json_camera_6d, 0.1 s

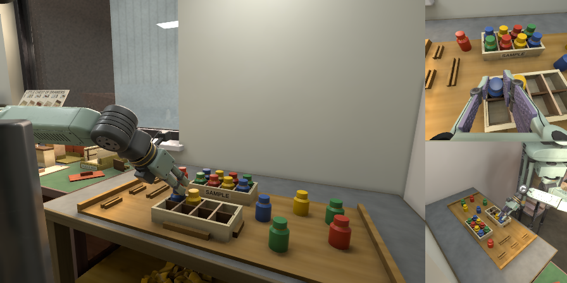R -98 116 604, 36 57 74, 86 10 -49, 27. Base. Camera 310, 2 -99 -17
{"arm": {"position": [-0.098, 0.116, 0.604], "rotation": [0.357, -0.815, 0.457, 0.863, 0.101, -0.494], "gripper": 0.027}, "base": [0.000, 0.000, 0.000]}

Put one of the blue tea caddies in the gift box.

{"arm": {"position": [-0.098, 0.117, 0.605], "rotation": [0.357, -0.814, 0.458, 0.864, 0.101, -0.494], "gripper": 0.042}, "base": [0.000, 0.000, 0.000]}
